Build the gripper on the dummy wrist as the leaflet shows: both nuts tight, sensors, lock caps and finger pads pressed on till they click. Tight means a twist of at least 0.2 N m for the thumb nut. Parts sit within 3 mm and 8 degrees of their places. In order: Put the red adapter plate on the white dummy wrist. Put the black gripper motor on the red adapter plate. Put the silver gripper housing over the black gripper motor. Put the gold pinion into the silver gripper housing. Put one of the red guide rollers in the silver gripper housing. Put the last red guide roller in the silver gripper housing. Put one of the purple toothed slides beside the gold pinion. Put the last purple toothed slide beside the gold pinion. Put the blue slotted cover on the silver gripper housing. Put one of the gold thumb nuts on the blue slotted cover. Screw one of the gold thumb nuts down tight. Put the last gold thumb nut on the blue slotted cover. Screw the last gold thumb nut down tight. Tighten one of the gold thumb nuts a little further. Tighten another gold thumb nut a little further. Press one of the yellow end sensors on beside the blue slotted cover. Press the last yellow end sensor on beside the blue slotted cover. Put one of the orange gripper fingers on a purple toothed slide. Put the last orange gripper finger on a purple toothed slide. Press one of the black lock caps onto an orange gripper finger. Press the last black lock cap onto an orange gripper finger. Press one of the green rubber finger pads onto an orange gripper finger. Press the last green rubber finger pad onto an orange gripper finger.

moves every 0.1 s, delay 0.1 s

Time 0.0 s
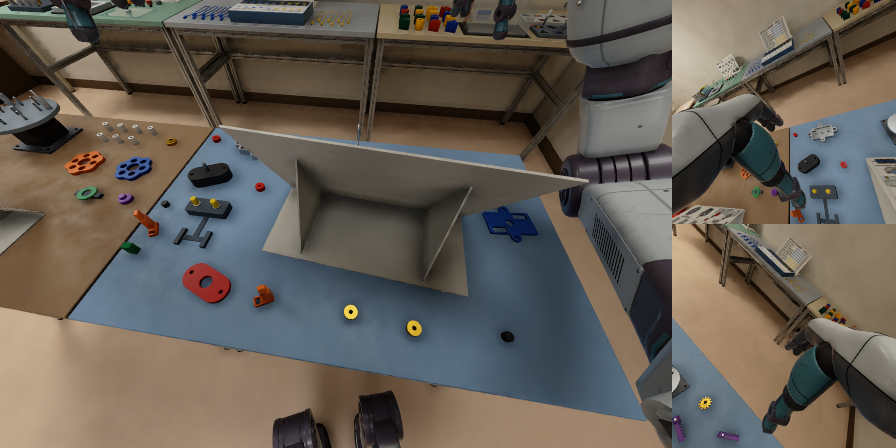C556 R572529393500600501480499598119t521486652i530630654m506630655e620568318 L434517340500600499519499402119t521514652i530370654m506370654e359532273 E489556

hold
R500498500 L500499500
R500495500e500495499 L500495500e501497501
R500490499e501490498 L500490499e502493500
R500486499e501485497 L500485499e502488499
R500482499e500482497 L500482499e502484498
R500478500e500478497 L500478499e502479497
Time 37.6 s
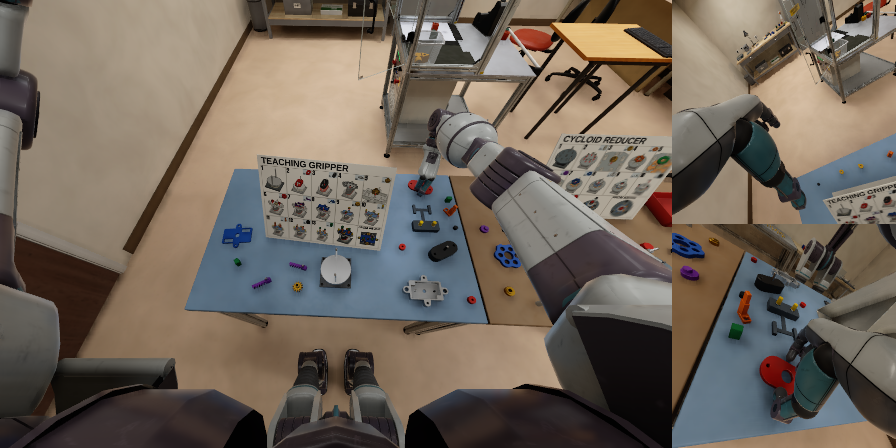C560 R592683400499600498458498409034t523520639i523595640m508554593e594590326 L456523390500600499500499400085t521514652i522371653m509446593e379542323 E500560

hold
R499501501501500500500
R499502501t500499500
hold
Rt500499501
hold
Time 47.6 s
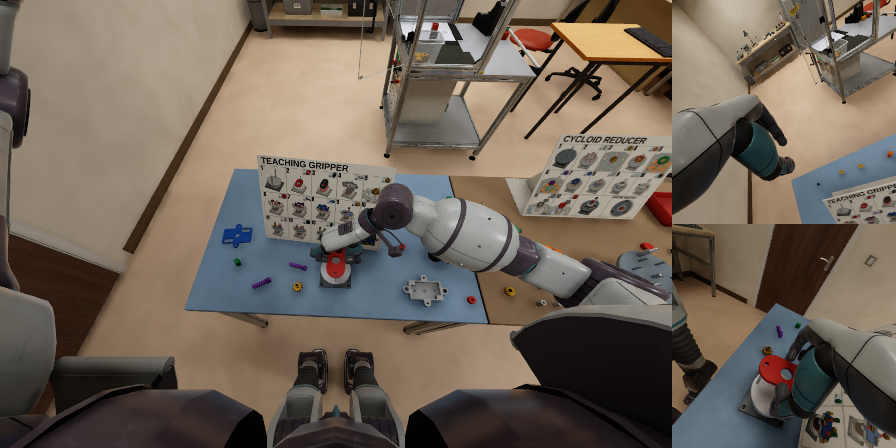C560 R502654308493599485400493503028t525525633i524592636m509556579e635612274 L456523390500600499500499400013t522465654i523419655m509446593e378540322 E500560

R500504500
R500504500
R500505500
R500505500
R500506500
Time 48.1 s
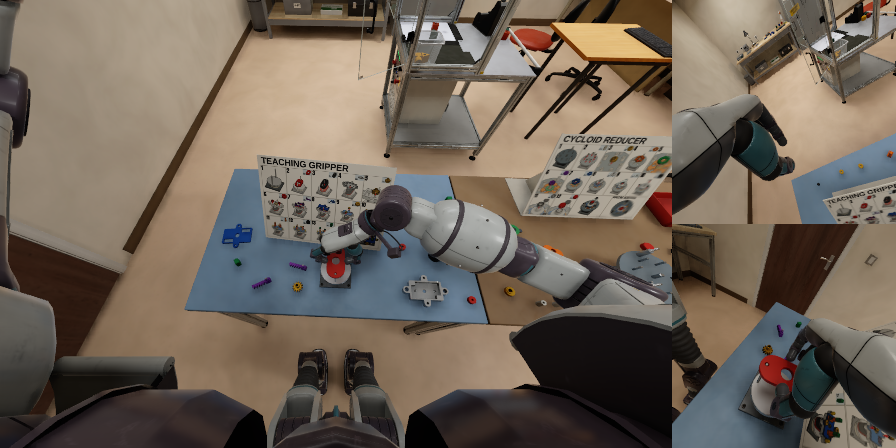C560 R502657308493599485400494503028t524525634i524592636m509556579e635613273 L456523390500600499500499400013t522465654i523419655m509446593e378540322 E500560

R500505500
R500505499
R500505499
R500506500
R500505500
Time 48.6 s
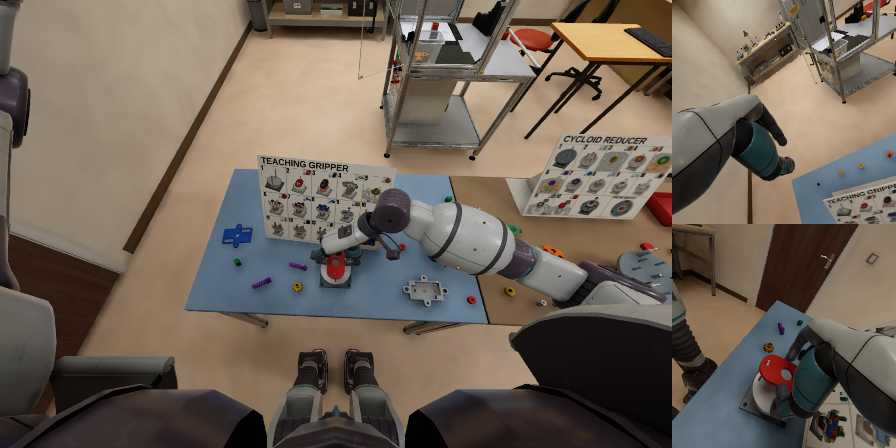C560 R502659308493599485400494503028t524525634i524592636m509556579e635613272 L456524390500600499500499400013t522465654i523419655m509446593e378540322 E500560

R500505500
R500505500
R500505500
R500505500
R500505500
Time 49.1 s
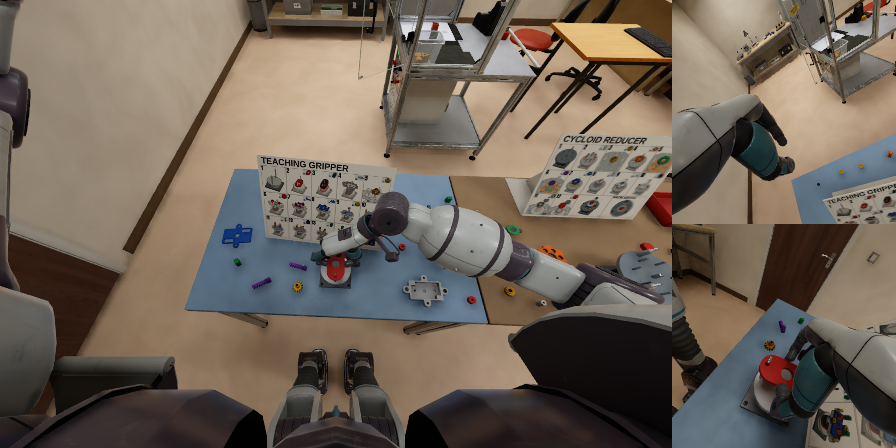C560 R502662308493599485400494503028t524525634i524592636m509556579e634614271 L456523390500600499500499400013t522465654i523419655m509446593e378540322 E500560

R500505500
R500505500
R500505500
R500505500
R500505500
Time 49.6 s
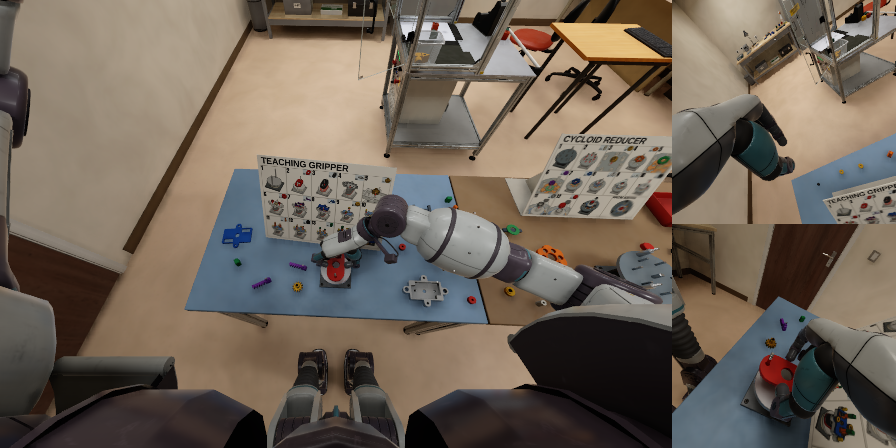C560 R502665308493599485400494503028t524525634i524592636m509556579e634615271 L456524390500600499500499400013t522465654i523419655m509446593e378540322 E500560

R500505500
R500505500
R500505500
R500505500
R500505500
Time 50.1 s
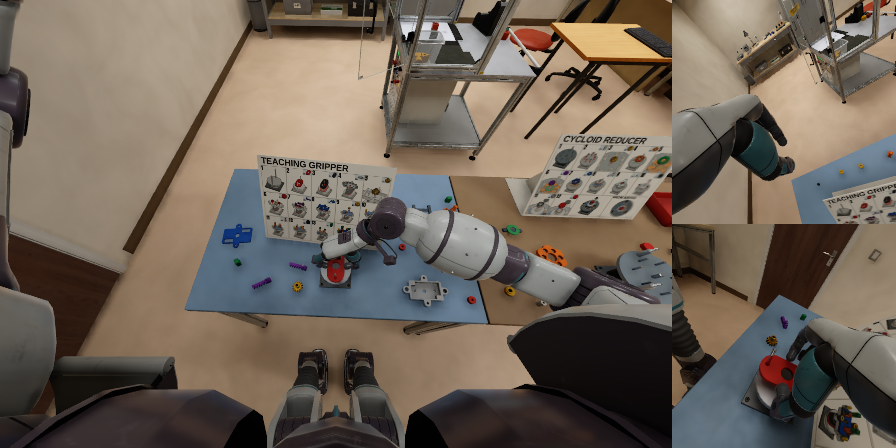C560 R502668308493599485400494503028t524525634i524592636m509556579e634615270 L456524390500600499500499400013t522465654i523419655m509446593e378540322 E500560

R500505500
R500505500
R500505499
R501506499
R501506500
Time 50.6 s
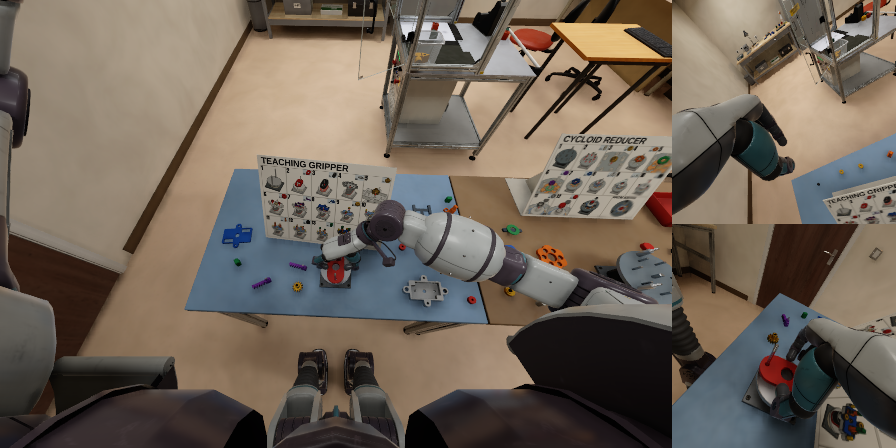C560 R502670308493599485400494503028t524525634i524592636m509556579e633616269 L456524390500600499500499400013t522465654i523419655m509446593e378540322 E500560

R500505500
R500504500
R500504500
hold
R500501500
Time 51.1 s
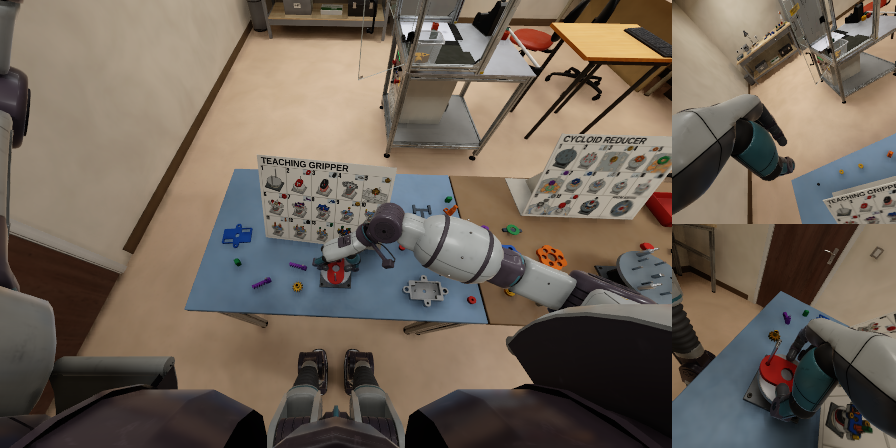C560 R502673308493599485400494503028t524525634i524592636m509556579e633617269 L456524390500600499500499400013t522465654i523419655m509446593e378540322 E500560

R500501500
hold
hold
R500500500
hold
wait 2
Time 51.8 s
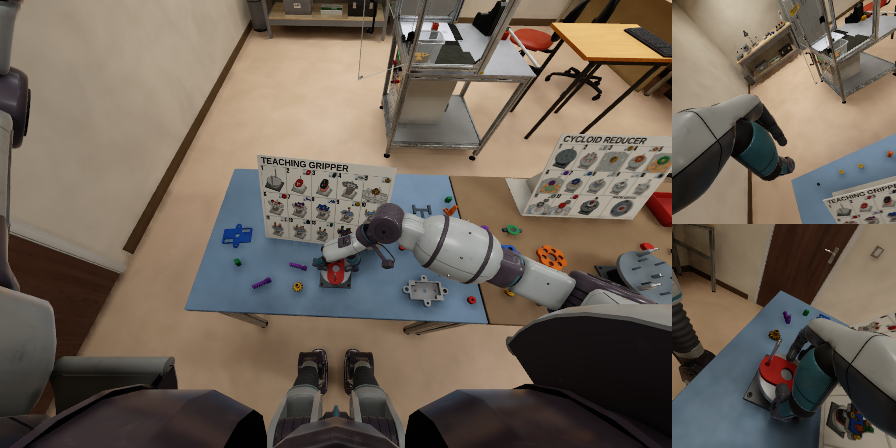C560 R502673308493599485400494503028t524525634i524592636m509556579e633617269 L456524390500600499500499400013t522465654i523419655m509446593e378540322 E500560

Rt501505499i501493497
hold
Rt500503499i500496498
R500499500t500501500i500499500
R500498500t500499500i500500502
R500496500i500501503
R500494500t500498500
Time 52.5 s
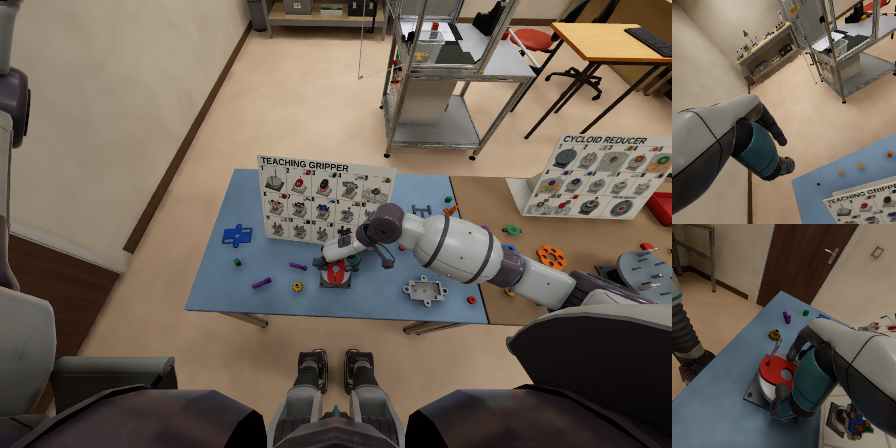C560 R502672308493599485400494503029t524524634i524593638m509556579e633617269 L456524390500600499500499400013t522465654i523419655m509446593e378540322 E500560

R500492500t498494507i498505507m500499506
R500489500t497493511i497507510m500500507
R500483501t496495510i498505507m500500507
R500477501t498499504i500501502m500500507
R500472500i500499499m500499506
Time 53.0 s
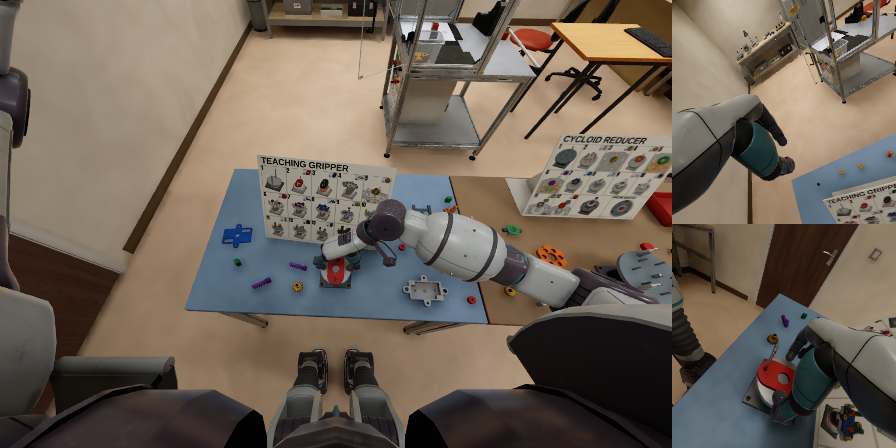C560 R502666308493599485400494503040t521517645i522600648m509555586e634615271 L456524390500600499500499400013t522465654i523419655m509446593e378540322 E500560

R500470500t500499500m500499505
R500469500t501499500
R500470500m500500502
R500474500
R500480501
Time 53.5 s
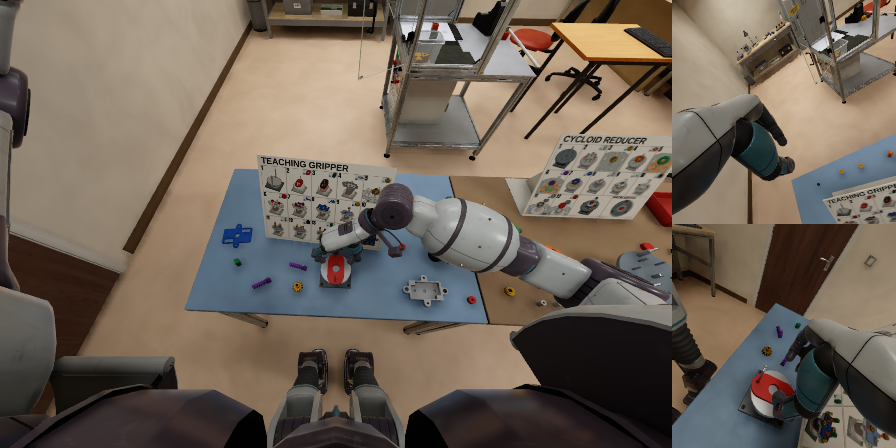C560 R503651308493599485400494503039t521517645i522599647m509554593e635611275 L456524390500600499500499400013t522465654i523419655m509446593e378540322 E500560

hold
R500498500
hold
hold
Rt501499501i500501501
Rt501494504i499507504
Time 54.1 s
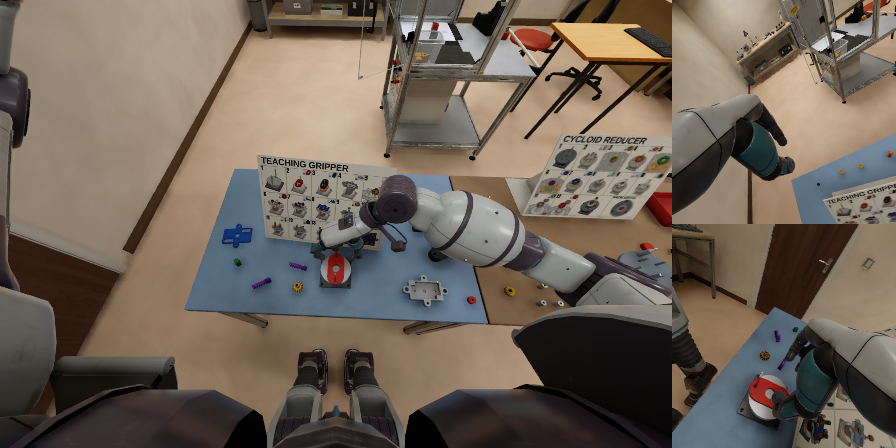C560 R502647308493599485400494503039t522517645i522599647m509554593e635610276 L456523390500600499500499400013t522465654i523419655m509446593e378540322 E500560

Rt501485507i499517507
Rt500477507i500523506
Rt500478504i501519503
Rt498485500i501509500
Rt499493499i500505499
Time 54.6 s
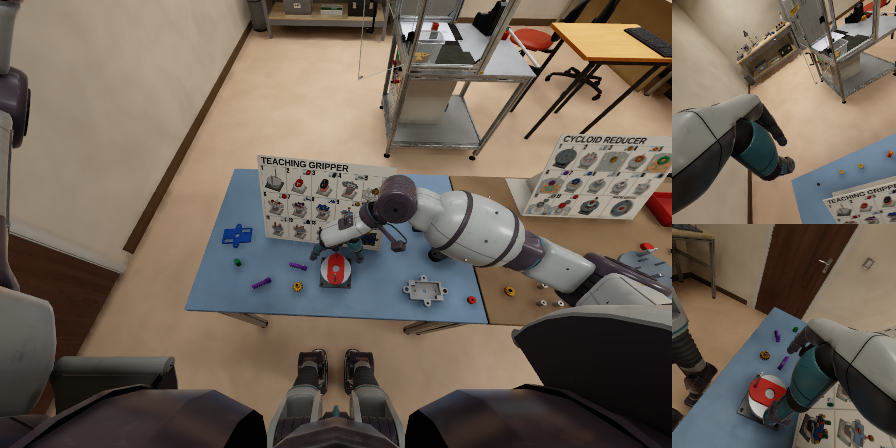C560 R502647308493599485400494503081t522489653i522626654m509554593e635610276 L456524390500600499500499400013t522465654i523419655m509446593e378540322 E500560

Ri500503499
hold
hold
R506489501500504500500t500502501i500498501
R515481503501509500500t500506501i500495501
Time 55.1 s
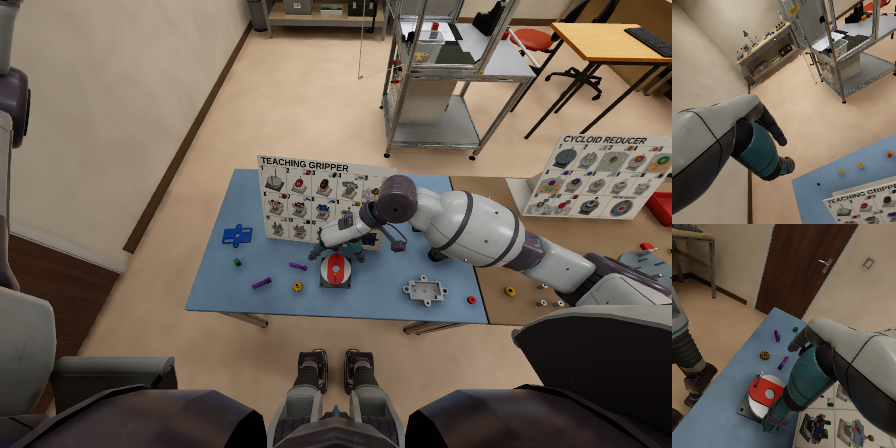C561 R503646308493599485400494505084t521487652i522629653m509554593e636610275 L456524390500600499500499400013t522465654i523419655m509446593e378540322 E500560

R531485506502514499500t500509501i500491502
R544498507502516499500t500511501i500491501
R552507508502517499500t500511500i499493499
R553511509502517499500t500507500i499497498
R553513510502517499500
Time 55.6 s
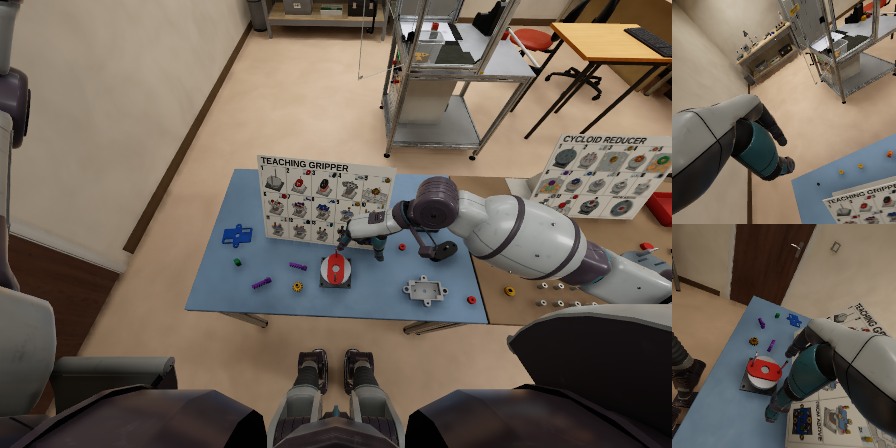C560 R527645313491599491406494534060t521503654i521612655m509554593e654595259 L456523390500600499500499400013t522465654i523419655m509446593e378540322 E500560

R552513510502518498500t500501498i500497499
R552513510502518498500t500505500i500493500
R552513510502518498500t500508500i500490500
R553513510502517498500t500510500i500490500
R553512510502517498500t500510500i500496500
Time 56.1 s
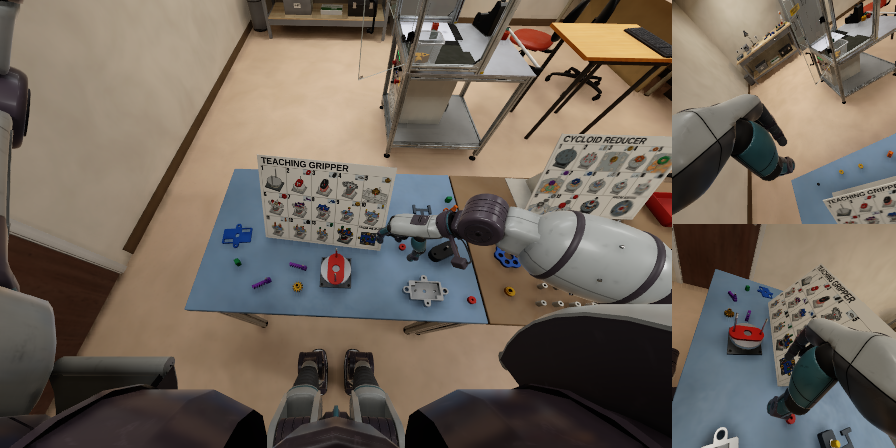C560 R551651318491600496420495559048t521510653i521602655m509554593e668574241 L456523390500600499500499400013t522465654i523419655m509446593e378540322 E500560

R553513510502518497500t500504500i500497500
R552513510502518497500t500503500
R552513510502518497500t500501500i501497500m500500499
R552512510502517497500t500505500i501493500m500500497
R551513510501517497500t500501500i501500500m500499500
